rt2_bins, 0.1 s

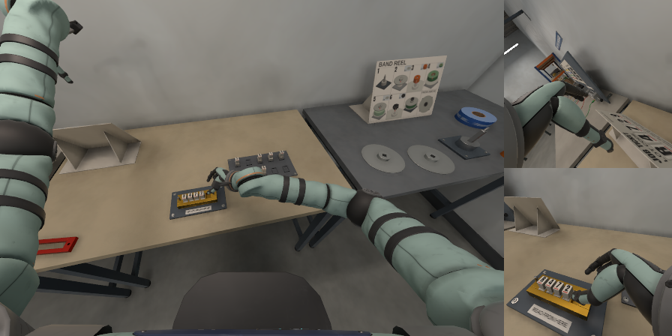R 434 151 937, -14 67 -73, 98 19 0, 24, tips 13 14 104, 13 65 105, 6 36 58. L 614 580 1231, 19 29 -94, -6 -95 -31, 81, tips 13 10 103, 18 -89 104, 3 -89 105. Base. Head 0 47. Camera 108 2 1428, 64 0 -77, 0 -100 0

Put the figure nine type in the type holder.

0 139 115 130 129 128 129 174 128 128 128 128 128 128 128 128 129 128 128 128 128 128 128 0 128 128 128 128 128 128 128 128 128 128 128 128 128 128
